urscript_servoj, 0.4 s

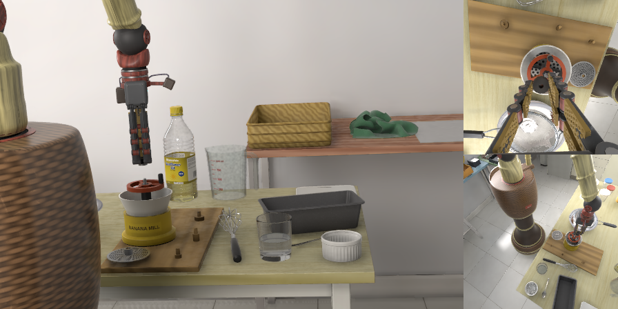R joints -12 46 9 93 0 32 -113, 645 132 224, 0 0 -100, -82 -57 0, 27. Torso joints 400. Base. Camera -827 -961 595, 85 49 -21, 49 -87 -6
servoj([-0.2114, 0.8009, 0.1518, 1.6266, -0.0051, 0.5575, -1.9641])
rq_move(202)
set_torso([0.400])
set_base([0.000, 0.000, 0.0000])

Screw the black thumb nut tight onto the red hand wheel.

servoj([-0.2013, 0.8092, 0.1787, 1.6333, -0.0089, 0.5160, -2.4147])
rq_move(215)
